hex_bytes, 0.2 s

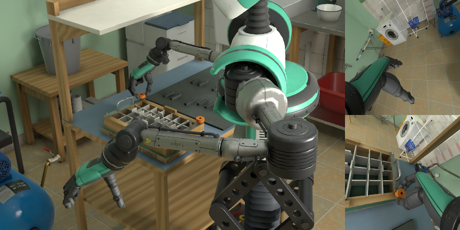R -151 936 1962, 1 100 0, -98 1 -22, 23, tips 15 27 124, 24 64 125, 7 65 125, -10 42 56, -22 41 52. L -200 764 1030, 0 100 0, 98 0 -22, 96, tips 15 12 123, 21 -106 124, 4 -106 125, -13 -107 122, -28 -104 102. Base. Camera 1833, -1 47 88, 100 3 0

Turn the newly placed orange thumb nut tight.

80080080080980DD2CE998008008008008008008008008008018107F47FB80C7F5800800800800800800000800800800800800800800800800800800800800800800800800800
